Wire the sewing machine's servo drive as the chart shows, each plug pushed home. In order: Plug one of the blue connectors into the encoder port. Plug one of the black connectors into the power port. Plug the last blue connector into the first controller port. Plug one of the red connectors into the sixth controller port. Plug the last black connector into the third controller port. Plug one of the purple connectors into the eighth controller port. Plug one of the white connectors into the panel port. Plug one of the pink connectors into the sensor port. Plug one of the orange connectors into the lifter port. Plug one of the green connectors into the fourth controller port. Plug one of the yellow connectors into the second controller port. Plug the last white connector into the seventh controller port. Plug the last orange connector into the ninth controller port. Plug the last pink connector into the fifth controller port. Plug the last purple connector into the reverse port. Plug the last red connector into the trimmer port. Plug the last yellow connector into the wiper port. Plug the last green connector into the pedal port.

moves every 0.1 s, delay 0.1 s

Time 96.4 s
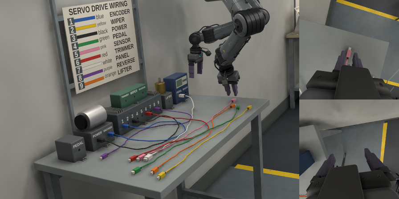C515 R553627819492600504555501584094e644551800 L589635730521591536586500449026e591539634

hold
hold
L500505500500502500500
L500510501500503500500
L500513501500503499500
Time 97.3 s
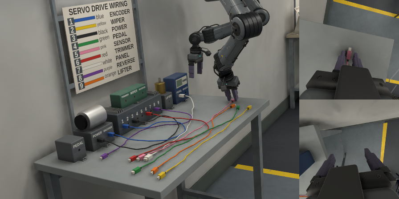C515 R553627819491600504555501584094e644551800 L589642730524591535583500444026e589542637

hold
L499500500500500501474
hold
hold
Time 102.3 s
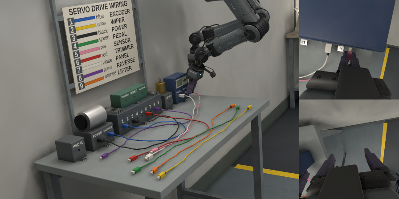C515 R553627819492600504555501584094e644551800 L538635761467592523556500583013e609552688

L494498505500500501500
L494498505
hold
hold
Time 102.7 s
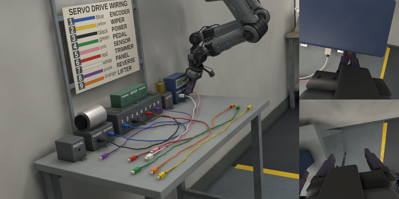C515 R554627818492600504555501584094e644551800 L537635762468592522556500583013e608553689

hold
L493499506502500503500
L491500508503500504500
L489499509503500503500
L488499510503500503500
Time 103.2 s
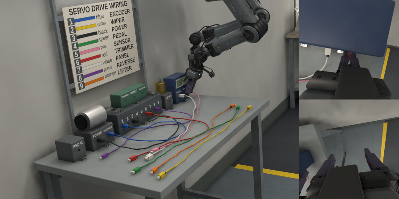C515 R554627818492600504555501584094e644551800 L537635762466591523556500583013e608553689

hold
L491499507
L496499503500500500500
L501499499499500499500
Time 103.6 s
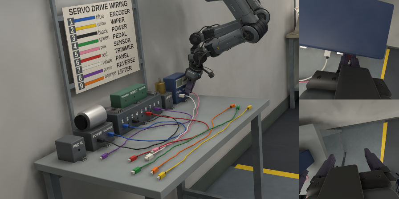C515 R554627818492600504555501584094e644551800 L536635763465591524556500583013e608553689

L502500499
L502500499
hold
L502500499500500499500
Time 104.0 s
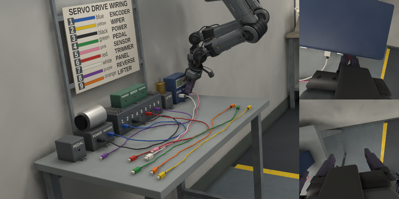C515 R553627819491600504555501584094e644551800 L536635763466591523556500583013e608553689

hold
hold
L502500499500500500510
L502500499500500500506
hold
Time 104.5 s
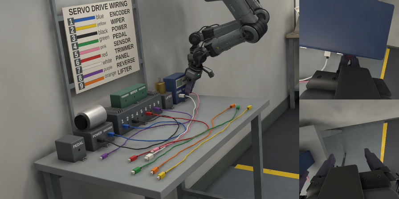C515 R553627819491600504555501584094e644551800 L536635763466591523556500583013e608553689

hold
L501499499
L503494497
L506488495
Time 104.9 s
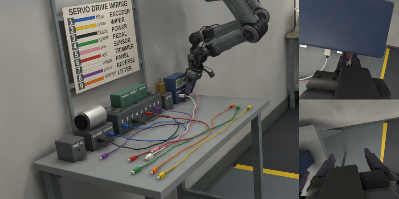C515 R553627819492600504555501584094e644551800 L536635763466591523556500583019e609553689

L507488495
L505490496
L503494498
hold
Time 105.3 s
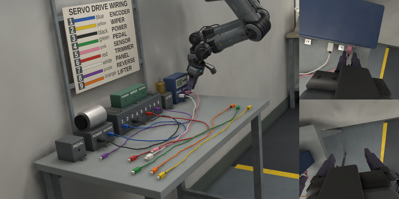C515 R553627819492600504555501584094e644551800 L539630761466591523556500583019e611551686

hold
hold
R500498500 L499498500
R500491500e500491499 L500491500e500491502
R500483500e500482499 L500483500e500482502
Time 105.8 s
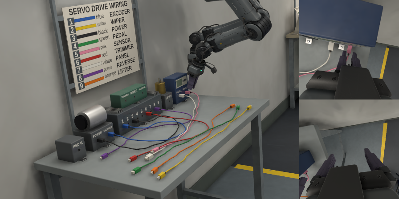C515 R553626819491600504555501584094e644551800 L539629760466591523556500583019e612551686

R500478500e500478500 L500478500e500479502
R500478500e500480501 L500478500e500480501
R500481500e500481500 L500481500e499481501
R500488500e499484499 L500488500e499485501
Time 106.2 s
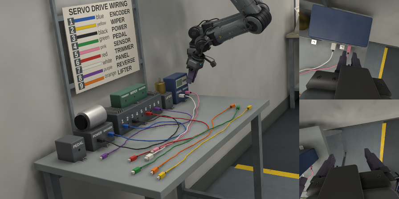C515 R553617819491600504555501584094e644543800 L539620760466591523556500583019e612542686

hold
hold
hold
hold
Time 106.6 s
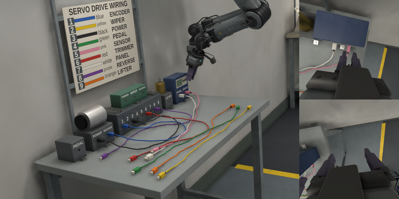C515 R553614819492600504555501584094e644539800 L539617760466591523556500583019e612538687

hold
L503500495500503500500
L507501490500506500500
L511503484500509500500
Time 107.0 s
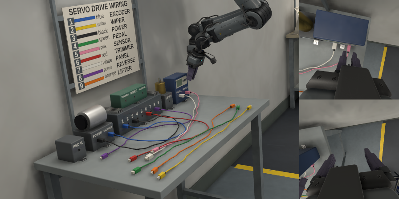C515 R553614819492600504555501584094e644539800 L540617759467591524559500581019e612538685

L514503481500513500500
L516503479500516500500
L517503479500517500503
L516503480500518500500
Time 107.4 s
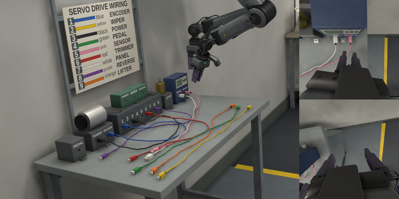C515 R553614819492600504555501584094e644539800 L547619751473591530574500567019e613535672

L515503481501518500500
R500500500 L514503481501518500500
L514502481500518500500
L514503482500518500500
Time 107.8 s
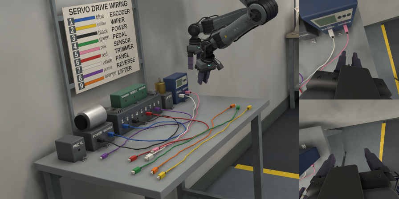C515 R553614819492600504555501584094e644539800 L554620743482591537590500543022e610531656

L514503483501518499500
L514502483501518499500
L513503482500518500500
L514503483500518500500
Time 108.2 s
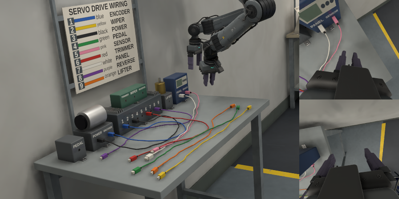C515 R553614819492600504555501584094e644539800 L561621735493591541599500517022e604528644

L513503483500518500500
L513503482500518500500
L514504481501518499500
L515505481501518499500
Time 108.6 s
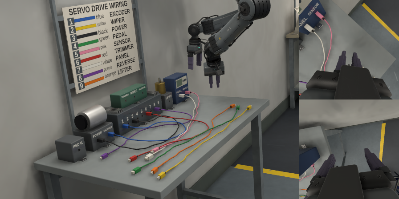C515 R553614819492600504555501584094e644539800 L568622727504591541599500489022e596525636

L514505481500518500500
L514506481500518500500
L515509480500518500500
L515512479500518500500
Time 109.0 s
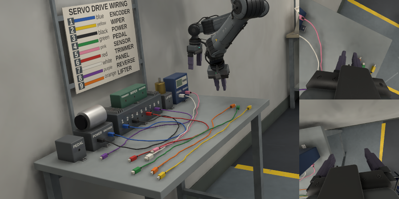C515 R553614819492600504555501584094e644539800 L575625719516591539592500462022e589523630

L515513480500518499500
L513514482500515499500
L510514485500512500500e496502501
L508513489500508500500e499502502
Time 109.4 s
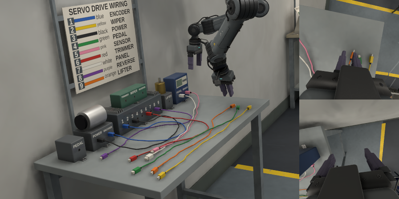C515 R553614819491600504555501584094e644539800 L581631711525591534580500440022e584523628

L505511492500505500500e499503502
L503507495
L502504498
L501502499
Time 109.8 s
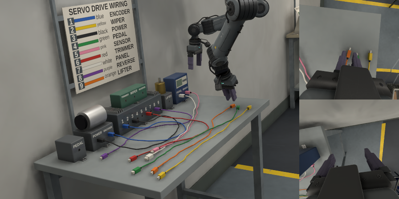C515 R553614819491600504555501584094e644539800 L584635708527591532576500435022e583524628

hold
hold
L500504500500502500500
L499509500500505500500
L499512501500506500500
